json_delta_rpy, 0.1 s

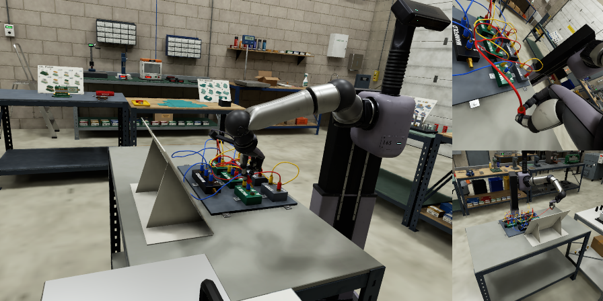R 253 -541 167, -2 -3 -100, -66 75 -1, 3, tips 13 28 104, 13 50 105, 6 38 53, -8 35 47. Base. Camera 1104 -745 503, -95 15 -29, 13 99 8

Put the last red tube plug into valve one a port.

{"arm": {"position": {"x": -18.1, "y": 7.8, "z": 0.0}, "rotation": {"roll": -4.1, "pitch": 4.1, "yaw": 3.0}, "grip": 0.00}}
